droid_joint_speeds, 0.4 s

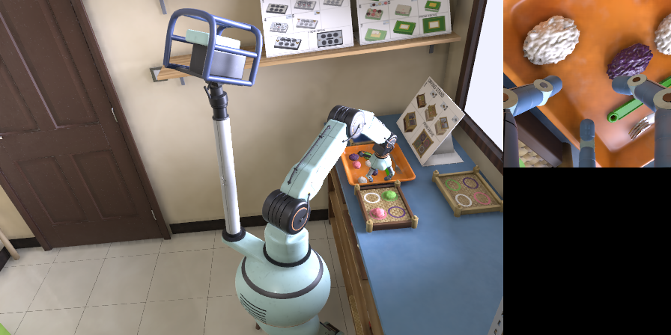R joints 4 51 76 17 37 2, 638 -1 35, 19 16 -97, 94 -33 13, 60, tips 0 -38 147, 33 19 146, -32 19 147. Torso joints 296. Base. Camera -710 -619 1181, 55 60 -58, 66 -74 -14

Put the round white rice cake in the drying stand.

[0.04, -0.05, 0.13, 0.05, -0.06, -0.10, 0.57, 0.000, 0.000, 0.000, 0.000, 0.000, 0.000, 0.000, 0.000, 0.000, 0.000, 0.000, 0.000, 0.000]
